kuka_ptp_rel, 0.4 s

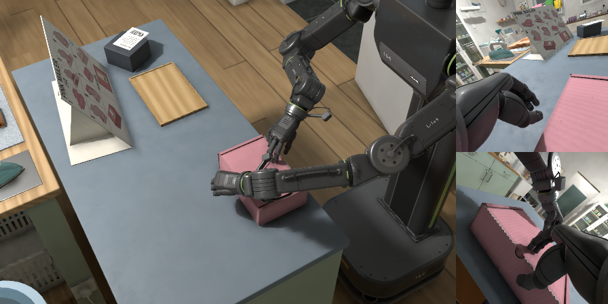R joints 35 29 -56 120 10 -72 47, 497 -23 934, 26 10 -96, 89 35 28, 46, tips 12 10 104, 20 66 105, 5 70 105, -9 34 56, -18 33 50. L joints 66 8 -60 37 98 -49 -25, 675 -11 929, -15 -45 -88, -78 60 -17, 8, tips 13 -29 105, 18 -50 105, 4 -50 105, -11 -50 102, -23 -52 92. Torso joints 757. Base. Camera 1042 832 2089, -27 -61 -75, -89 46 -5

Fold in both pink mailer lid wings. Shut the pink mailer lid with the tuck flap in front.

R: PTP_REL {A1 0.23, A2 0.02, A3 0.17, A4 0.40, A5 0.31, A6 -0.51, A7 -0.07}
R: GRIP(41.7)
R: SET_thumb({thumb_x 0.0, thumb_y 3.0, thumb_z 0.0})
R: SET_index({index_x 1.0, index_y -1.4, index_z 0.5})
R: SET_middle({middle_x 0.7, middle_y -2.0, middle_z 0.0})
L: PTP_REL {A1 0.05, A2 0.32, A3 -0.09, A4 0.62, A5 -0.14, A6 -0.06, A7 0.50}
L: GRIP(8.5)
